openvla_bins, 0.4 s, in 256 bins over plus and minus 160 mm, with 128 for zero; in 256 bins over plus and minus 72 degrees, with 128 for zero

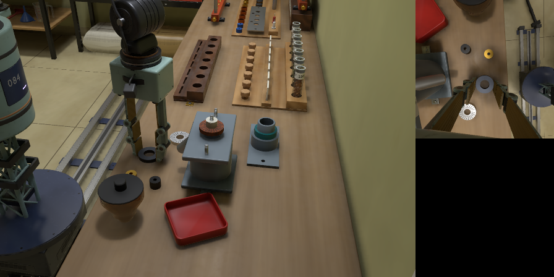R -150 24 1030, -2 82 58, -93 -22 29, 53. Camera 637, 1 -82 -57

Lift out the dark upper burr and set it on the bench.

128 128 128 128 128 128 97
